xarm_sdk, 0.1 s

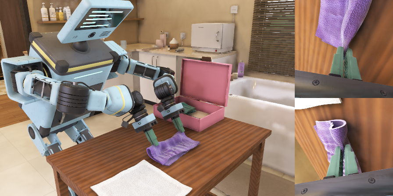R 536 27 768, 55 -1 -84, -83 14 -54, 5. L 562 206 766, 54 -8 -84, -83 14 -54, 4. Base. Camera 1095 -743 1287, -58 75 -31, 80 60 -3
right.set_servo_cartesian([535.8, 27.1, 767.6, -146.9, 4.1, -96.9])
right.set_gripper_position(41)
left.set_servo_cartesian([561.7, 206.1, 766.2, -147.0, 0.5, -99.4])
left.set_gripper_position(33)
base.move(0.0, 0.0, 0.0)

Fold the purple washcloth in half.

right.set_servo_cartesian([519.2, 29.6, 754.6, -146.0, 3.9, -96.6])
right.set_gripper_position(52)
left.set_servo_cartesian([544.0, 208.8, 753.3, -146.1, 0.4, -99.3])
left.set_gripper_position(0)
base.move(0.0, 0.1, 0.0)
